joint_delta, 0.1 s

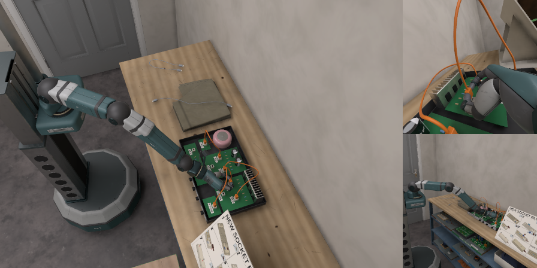R joints 31 81 52 -22 66, 802 -397 44, 84 14 -52, 21 -97 9, 4, tips 19 33 107, 19 59 109, 7 46 62. Torso joints 649. Base. Camera 581 -1015 1410, 7 55 -83, 99 -13 0

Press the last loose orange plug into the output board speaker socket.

R500507494495499496t503528480i505474479m500499501 B500500500
